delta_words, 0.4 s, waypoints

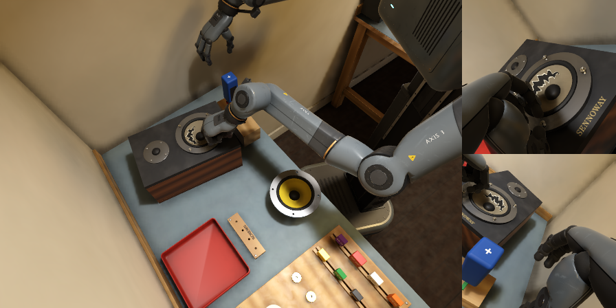R -99 673 745, 0 100 0, -86 0 -50, 65, tips 17 6 124, 27 87 125, 6 87 125, -16 88 121. L -103 763 479, 0 100 0, 100 0 8, 2, tips 17 -33 108, 25 -60 109, 6 -44 75, -13 -40 67. Base. Camera 928, -7 87 48, 100 9 0

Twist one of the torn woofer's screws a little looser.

R right 0 close 1t500500500i500501500m500500500r500500500 L left 1 down 3 open 2t500501500i500499500m500500500r500500500 B500500500
